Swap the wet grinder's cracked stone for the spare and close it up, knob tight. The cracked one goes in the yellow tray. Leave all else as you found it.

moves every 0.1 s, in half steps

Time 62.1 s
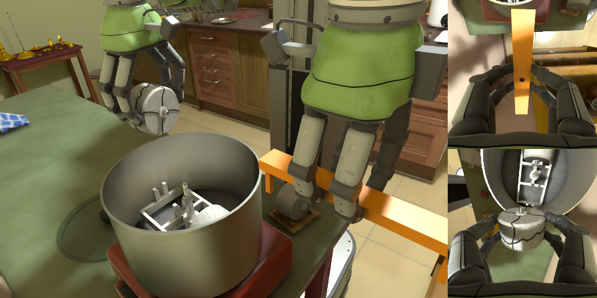C533 R468550366500600499441499420072t518455647i518543646m482543646r482455646e486516440 L527549307500600500571500571022t518518645i518481646m482481646r482518646e556508376

R492522588496462502500e511520584
R493538581498464501500
R491554576503464501500
R493564570506462500500
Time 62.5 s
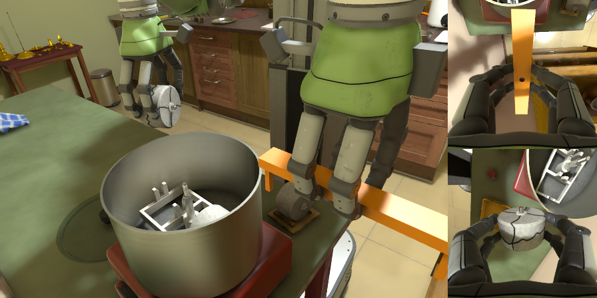C533 R467557384499600496465496406072t518455647i518543646m482543646r482455646e489523457 L527549307500600500571500571022t518518645i518481646m482481646r482518646e556508376

R494574568506462500500
R496578567504464500500
R495578565502464499500
R495578565502464499500
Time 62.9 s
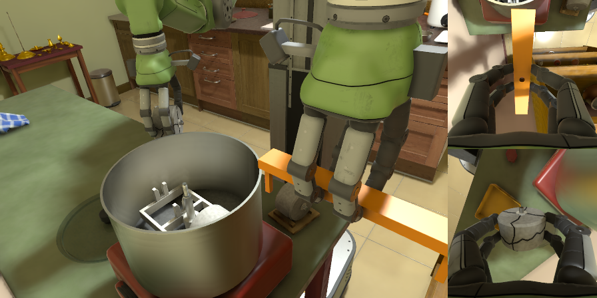C533 R465574398500600499492499400072t518455647i518543646m482543646r482455646e492533470 L527549307500600500571500571022t518518645i518481646m482481646r482518646e556508376

R495578565503464501500
R495578565503462501500
R493576561500464500500
R494572559500466500500
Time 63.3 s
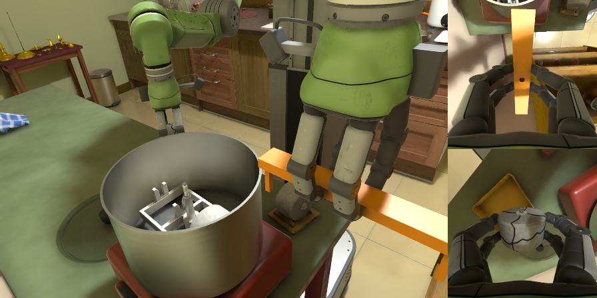C533 R463594413500600500524500403072t518455647i518543646m482543646r482455646e497541482 L527549307500600500571500571022t518518645i518481646m482481646r482518646e555508376

R495566556500468500500
R496548543500476500500
R498528527500484500500
R501510513
